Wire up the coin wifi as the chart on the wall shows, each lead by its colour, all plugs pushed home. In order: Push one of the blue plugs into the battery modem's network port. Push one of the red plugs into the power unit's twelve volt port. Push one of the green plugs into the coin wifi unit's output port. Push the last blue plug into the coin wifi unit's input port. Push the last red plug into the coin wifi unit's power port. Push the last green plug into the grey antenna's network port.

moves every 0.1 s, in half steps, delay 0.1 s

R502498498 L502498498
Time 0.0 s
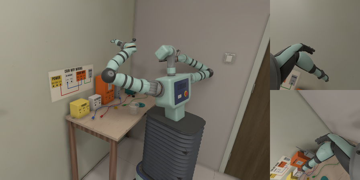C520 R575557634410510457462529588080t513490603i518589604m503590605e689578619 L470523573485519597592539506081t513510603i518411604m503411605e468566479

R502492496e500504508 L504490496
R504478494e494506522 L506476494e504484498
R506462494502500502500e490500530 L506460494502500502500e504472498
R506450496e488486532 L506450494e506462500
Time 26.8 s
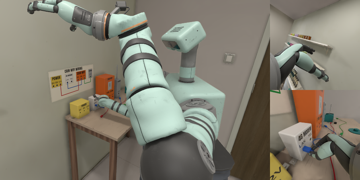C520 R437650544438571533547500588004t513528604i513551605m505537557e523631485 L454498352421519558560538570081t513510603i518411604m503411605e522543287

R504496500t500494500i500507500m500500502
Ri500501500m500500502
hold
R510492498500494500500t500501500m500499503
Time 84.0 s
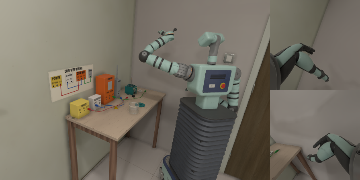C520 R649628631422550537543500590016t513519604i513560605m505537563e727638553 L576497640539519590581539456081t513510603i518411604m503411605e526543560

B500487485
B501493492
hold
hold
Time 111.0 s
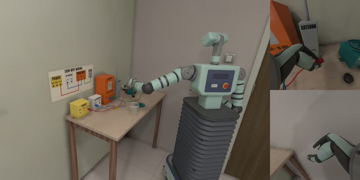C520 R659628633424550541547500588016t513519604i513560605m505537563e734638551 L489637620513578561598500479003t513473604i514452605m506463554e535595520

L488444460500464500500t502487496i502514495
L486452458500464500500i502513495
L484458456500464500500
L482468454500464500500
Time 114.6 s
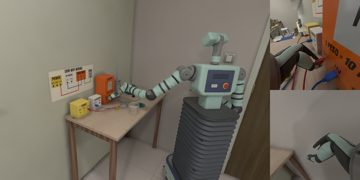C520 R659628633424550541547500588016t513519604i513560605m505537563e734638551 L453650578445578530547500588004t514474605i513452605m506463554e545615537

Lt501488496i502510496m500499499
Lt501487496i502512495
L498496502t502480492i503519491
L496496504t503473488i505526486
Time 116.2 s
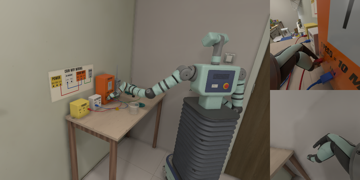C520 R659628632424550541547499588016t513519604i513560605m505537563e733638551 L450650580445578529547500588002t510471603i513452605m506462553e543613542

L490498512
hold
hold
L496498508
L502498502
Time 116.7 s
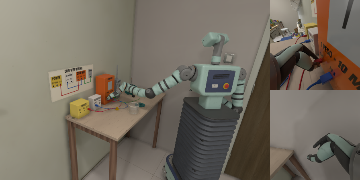C520 R659628632424550541547499588016t513519604i513560605m505537563e733638551 L450650580445578529547500589001t509471603i513452605m506462553e543612542

L504498500
L504498500
L504496500
hold
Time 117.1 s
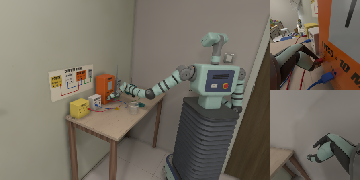C520 R659628633424550541547500588016t513519604i513560605m505537563e733638551 L451650580444578530547500588002t511471604i513452605m506462553e543613540

hold
Lt502486495i503515494
L500496500t499500500i500501500
L502494500t500501500i500499500
Lt500501500i499498500
L502494498t500501499i499498499
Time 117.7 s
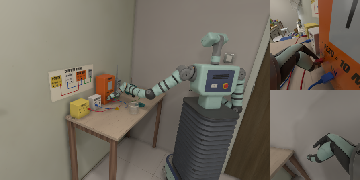C520 R659628633424550541547500588016t513519604i513560605m505537563e734638551 L451650580445578530547500588005t511473604i514451606m506462553e544614540

Lt500502500
Lt500508500i499491500m500502503
L504496498t501508500m500501503
Lt501505500i500493500m500501506
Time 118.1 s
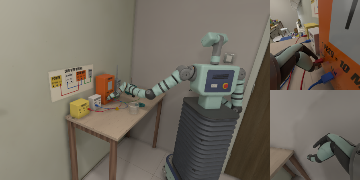C520 R659628633424550541547500588016t513519604i513560605m505537563e734638551 L451649580445578530547500588009t511476604i513447605m506462553e544614540

Lm499500505
L504494498m499500505
L514486498t500500501m500500504
L530478498m500500502
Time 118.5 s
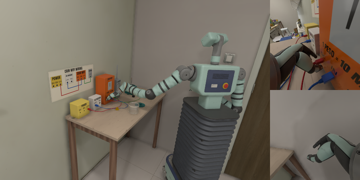C520 R659628633424550541547500588016t513519604i513560605m505537563e734638551 L451649580445578530547500588017t512481604i513440605m505463559e544614539

L554470514500504500500m500500502e522522478
L576470530500512500500e530530478
L582474546502520502500e532530482
L580482556502526502500e528524486
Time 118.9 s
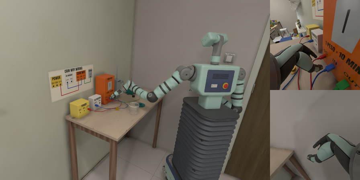C520 R659628633424550541547500588016t513519604i513560605m505537563e734638551 L462644583446578532551500586017t512481605i513440605m505464562e549619535

L578488562502532500500e522518486
L574490564502536500500e516514486
L570494564502536500500e510508488
L566496564504536500500e506502490
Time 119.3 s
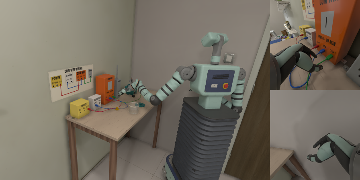C520 R659628633424550541547500588016t513519604i513560605m505537563e733638551 L479642597454577545569499572017t512481605i513440605m505464562e554623532

L562496562504538500500e500498490
L560498560504538500500e496496492
L558498560504538500500e494494494
L556498560502538500500e490492498
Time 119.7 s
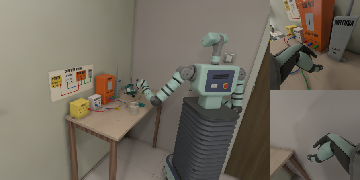C520 R659628633424550541547500588016t513519604i513560605m505537563e733638551 L493642611468575557586498551017t512481605i513440605m505464562e555624530

L556500560502536500500e488490502
L556500560504536500500e486490504
L554500562504538500500e486488508
L554502562504538500500e486488514
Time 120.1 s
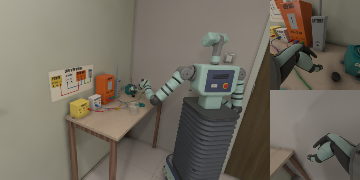C520 R659628633424550541547500588016t513519604i513560605m505537563e733638551 L506642625484574565597498525017t512481605i513440605m505464562e552622530

L556502562504536502500e484488518
L558504566504538502500
L558504568502538500500
L560504570502536500500
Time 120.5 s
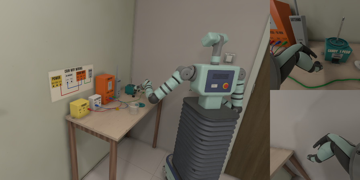C520 R659628633424550541547500588016t513519604i513560605m505537563e733639551 L519644639502572569600499498017t512481605i513440605m505464562e549620535

L564506572504536500500
L566508574504534500500
L564508572502530500500e498492556
L562510566502526500500e502492554
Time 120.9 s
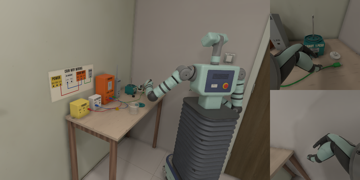C520 R659628633424550541547500588016t513519604i513560605m505537563e733639551 L533646655520571567596500471017t512481605i513440605m505464562e549619545

L548508550502518500500
L532502530
L516500514
hold
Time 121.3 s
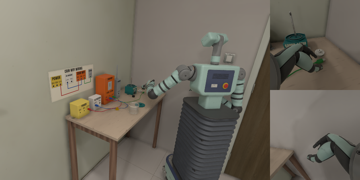C520 R659628633424550541547500588016t513519604i513560605m505537563e733638551 L543648667529571564591500459017t512481605i513440605m505464562e550619554

hold
hold
L502496498
L500496500
L494502506
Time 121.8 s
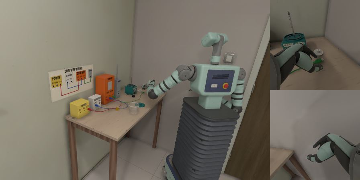C520 R659628633424550541547500588016t513519604i513560605m505537563e733638551 L544649667529571564591500459017t512481605i513440605m505464562e551619555

L488512514
L480524520
L474532524
L480536520
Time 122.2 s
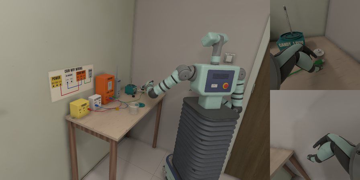C520 R659628633424550541547500588016t513519604i513560605m505537563e733638551 L540653671529571564591500459017t512481605i513440605m505464562e551618558

L490534512500500502500
L498524506
L502514502
L502506500
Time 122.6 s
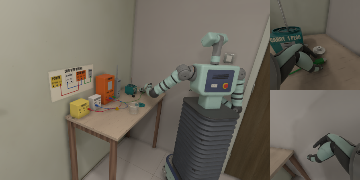C520 R659628633424550541547500588016t513519604i513560605m505537563e733638551 L538660674529571564591500459017t512481605i513440605m505464562e554619563

hold
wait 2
Lt499494500i500504500
hold
Li500504500
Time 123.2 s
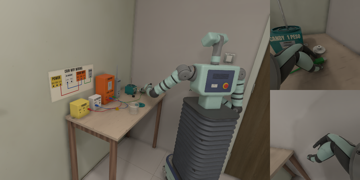C520 R659628633424550541547500588016t513519604i513560605m505537563e733638551 L538661674529571564591500459016t514481605i513441605m505464562e554619564

Lt499494499i500504500
Lt499494499i500504500
Lt499494499i500505500
Lt499496500i500505500
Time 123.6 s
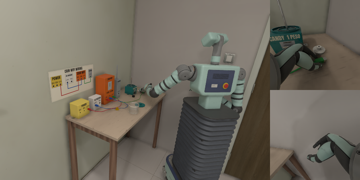C520 R659628633424550541547500588016t513519604i513560605m505537563e733638551 L538661674529571564591500459007t514474605i513445605m505464562e554619564

Lt499496500i500505500
Lt499498499i500505498
Lt500492497i501510496m500500498
Lt501486494i503515494m500500497
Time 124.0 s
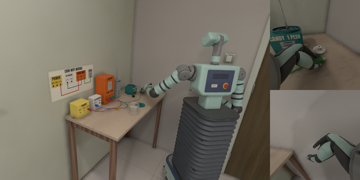C520 R659628633424550541547500588016t513519604i513560605m505537563e733638551 L538661674529571564591500459004t513472605i513447606m505464562e554619564

Lt501485494
Li502514495m500500497
Lt500490497i501510497m500500497
Lt500495499i500506499
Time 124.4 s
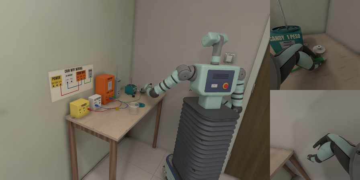C520 R659628633424550541547500588016t513519604i513560605m505537563e733638551 L538661674529571564591500459002t514471604i514449605m505463559e554619563

Lt500494498i501507498m500500497
Li501506498
L500490498t500491497i501509497m500500497
L500474496t500489497i501510497
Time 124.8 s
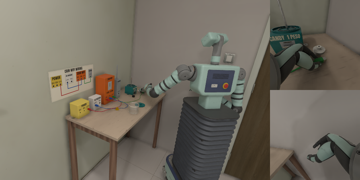C520 R659628633424550541547500588016t513519604i513560605m505537563e733638551 L538661674529571564591500459003t514472604i514449605m505463556e554619563

L496456488500494500500t500494498i500506498m500500498
L486438474500484500500m500499499e486498476
L478434462502476500500t501493498i501507498m500499499e490502470
L472446454502470500500t501491497i501509497
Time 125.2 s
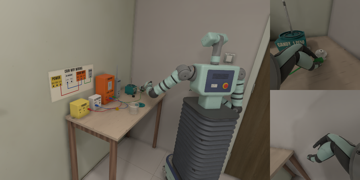C520 R659628633424550541547500588016t513519604i513560605m505537563e733638551 L536653671525571566593500464004t513472604i513448605m505463554e552618560

L470458452500466500500t501489497i502510497
L470470452500464500500t501488496i502512496
L468480454500464500500t501487495i502513495
L468486454500466500500t501486495i502515494
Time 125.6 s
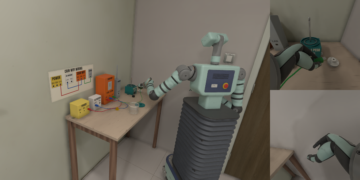C520 R659628633424550541547500588016t513519604i513560605m505537563e734638551 L528643661508571570599500488003t513471604i513448605m505462553e554622554

L470488454500466502500
L470494456500464502500e520516496
L470496458500464500500
L470498458500464500500
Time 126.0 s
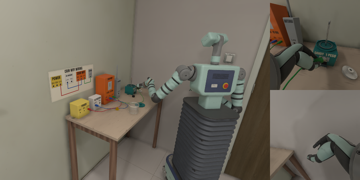C520 R659628633424550541547500588016t513519604i513560605m505537563e733638551 L520642651490571570599500514003t513471604i513449605m505462553e558626551

L470500460500464500500
L470502460500464500500
L468504462500466502500
L466504462498466502500e514504514
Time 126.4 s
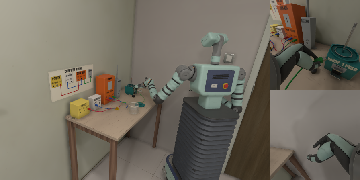C520 R659628633424550541547500588016t513519604i513560605m505537563e733638551 L513642642472571565592499540003t513471604i513449605m505462553e564629553

L466504462498464500500e512502518
L464506462500464500500e516504522
L462508462500466502500e524506528
L458508462500466502500e522502532
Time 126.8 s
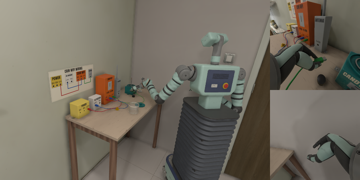C520 R659628633424550541547500588016t513519604i513560605m505537563e733638551 L504644633456571555578500563003t513471604i513449605m505462553e567630556

L454510462500464500500e518496538
L448512464500464500500e508490542
L444512470500470502500e498484542
L444512480500476500500
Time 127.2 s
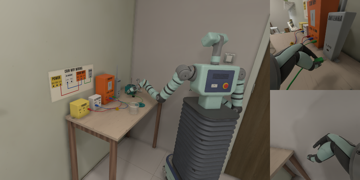C520 R659628633424550541547500588016t513519604i513560605m505537563e733638551 L492647625443571541558500581003t513471604i513449605m505462553e570629564

L454510490500484500500
L466504498500492502500
L480500502
L494496502500500500500t502488496i502512496
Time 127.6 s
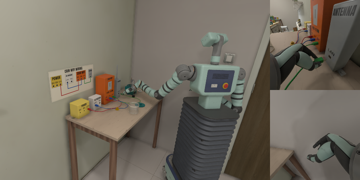C520 R659628633424550541547500588016t513519604i513560605m505537563e733638551 L482650622437571533547500588003t513471604i513449605m505462553e566625570

Lt501493498i501507498m500500499
Lt501494499i501506499
L502496498
Lm500500501
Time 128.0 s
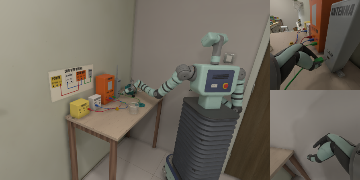C520 R659628633424550541547500588016t513519604i513560605m505537563e733638551 L481650622438571533547500588004t514472604i513448605m505462552e565624571

hold
L502496496
hold
hold
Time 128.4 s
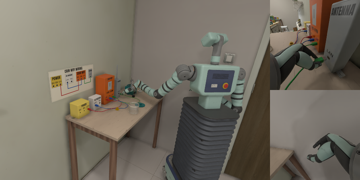C520 R659628633424550541547500588016t513519604i513560605m505537563e733638551 L480650622438571533547500588004t514472604i513448606m505462553e565624571

hold
L498496502
L494496506
L494496506
L494496502
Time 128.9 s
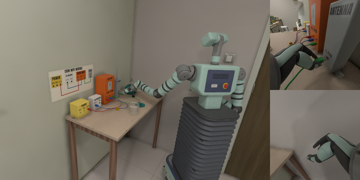C520 R659628633424550541547500588016t513519604i513560605m505537563e733638551 L479650623438571533547500588004t514472604i513448606m505462553e565623571

L496496502
L496494502
L496494502
L496496502
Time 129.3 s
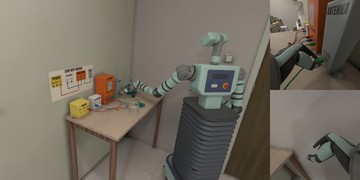C520 R659628633424550541547500588016t513519604i513560605m505537563e733638551 L478650624438571533547500588004t514472604i513448606m505462553e564622573

hold
Lt500492497i501508497
Lt501491497i502510497
Lt501489496i502512496
Lt502485494i503516494
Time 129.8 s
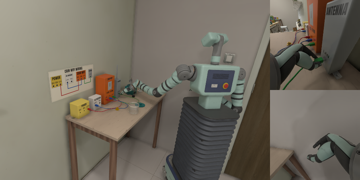C520 R659628633424550541547500588016t513519604i513560605m505537563e733638551 L477650624438571533547500588003t513471604i513448605m505462553e563621573

L498496502t503477490i504524489
L494496504t503474488i505527487
L494496506t504474488i505528486
L494496508m500500499
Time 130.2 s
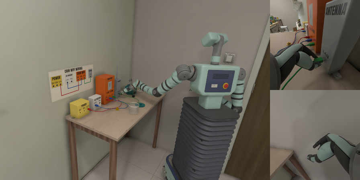C520 R659628633424550541547500588016t513519604i513560605m505537563e733638551 L477650624438571533547500588002t513470604i514448605m505462553e563620574

L492498508
L490498510
L490498510
L488498512
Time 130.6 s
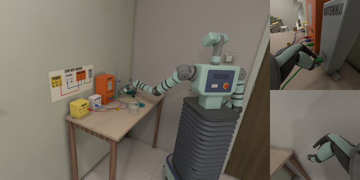C520 R659628633424550541547500588016t513519604i513560605m505537563e733638551 L476650625437571533547500588002t512469604i513448605m505462553e562619575

L486498514
L486500514
L486500512
hold
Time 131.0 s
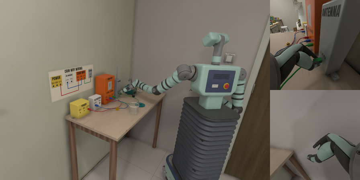C520 R660628632424550541547500588016t513519604i513560605m505537563e733638551 L475650626437571533546500589001t511469603i513448605m505462552e561617576

hold
L492502508t504481492i504522491
L498502502t501493498i501508498
L500500500t500501500i500499500
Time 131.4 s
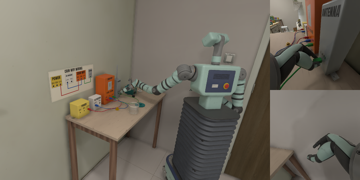C520 R660628632424550541547500588016t513519604i513560605m505537563e733638551 L476650625437571533546500589001t511469603i513447605m505462552e561618576

L502500498t500501500i500499500
L502500498t500502500i500499500
L504498496t500502500i500499500
L508496494t500504500i500497500
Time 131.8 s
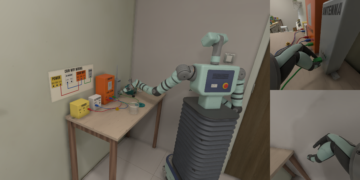C520 R659628633424550541547500588016t513519604i513560605m505537563e733638551 L476650625438571533547500588004t511470603i512445606m505462552e562619575

L512496490
L516496486t500504500i500499499m500501502
L518496486t501503501i500501500m500501506
L512496490t502503501m500502506
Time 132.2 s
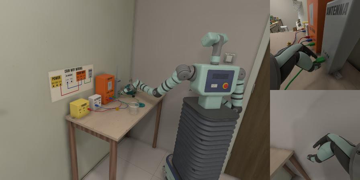C520 R659628633424550541547500588016t513519604i513560605m505537563e733638551 L478650623438571533547500588009t510474603i512442606m505463553e564622573

Li500501500m500501505
Lm500500502
Lm500500502
Lt500497500i500504500m500499504
Lt500495500i500505500
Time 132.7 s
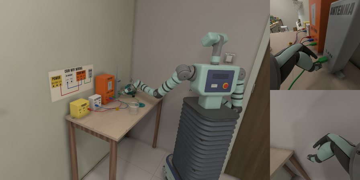C520 R659628633424550541547500588016t513519604i513560605m505537563e733638551 L479650622438571533547500588011t512477604i513444605m506464559e565623571

Li500505500
Lt501496500i501506500
Lt501496500i501506500
Lt500496500i501506500
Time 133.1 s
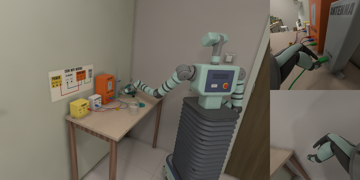C520 R659628633424550541547500588016t513519604i513560605m505537563e733638551 L479650622438571533547500588004t512472604i513449606m506463563e565623571

Lt500497499i500505499
Lt501494498i501507497m500500498
Lt501492498i501508497m500500497
L498496504t501490498i502510497
